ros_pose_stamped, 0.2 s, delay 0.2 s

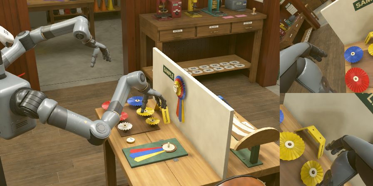R 663 -371 114, -3 -2 -100, 97 -24 -3, 96, tips 17 -13 122, 29 106 123, 6 107 125, -18 107 121. L 604 -55 315, 0 0 -100, -100 0 0, 96, tips 17 13 122, 29 -106 123, 6 -107 125, -18 -107 121. Base. Camera -591 -1432 990, 67 61 -43, 67 -74 -2
right_pose: {position: {x: 0.6635, y: -0.3715, z: 0.1140}, orientation: {x: -0.787, y: -0.617, z: 0.021, w: 0.001}}
right_gripper: {position: 0.0960}
right_thumb: {thumb_x: 0.0168, thumb_y: -0.0133, thumb_z: 0.1217}
right_index: {index_x: 0.0291, index_y: 0.1059, index_z: 0.1235}
right_middle: {middle_x: 0.0056, middle_y: 0.1070, middle_z: 0.1249}
right_ring: {ring_x: -0.0180, ring_y: 0.1070, ring_z: 0.1211}
left_pose: {position: {x: 0.6040, y: -0.0547, z: 0.3151}, orientation: {x: -0.707, y: 0.707, z: 0.000, w: 0.001}}
left_gripper: {position: 0.0960}
left_thumb: {thumb_x: 0.0169, thumb_y: 0.0126, thumb_z: 0.1220}
left_index: {index_x: 0.0291, index_y: -0.1060, index_z: 0.1235}
left_middle: {middle_x: 0.0056, middle_y: -0.1069, middle_z: 0.1246}
left_ring: {ring_x: -0.0180, ring_y: -0.1070, ring_z: 0.1210}
base: {forward: 0.0000, left: 0.0000, turn_left: 0.000}

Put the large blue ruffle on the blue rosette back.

right_pose: {position: {x: 0.7189, y: -0.2744, z: 0.1145}, orientation: {x: -0.743, y: -0.669, z: 0.007, w: 0.002}}
right_thumb: {thumb_x: 0.0170, thumb_y: -0.0133, thumb_z: 0.1217}
right_index: {index_x: 0.0290, index_y: 0.1059, index_z: 0.1235}
right_middle: {middle_x: 0.0056, middle_y: 0.1069, middle_z: 0.1248}
right_ring: {ring_x: -0.0179, ring_y: 0.1063, ring_z: 0.1211}
left_pose: {position: {x: 0.6039, y: -0.0547, z: 0.3151}, orientation: {x: -0.707, y: 0.707, z: 0.000, w: 0.000}}
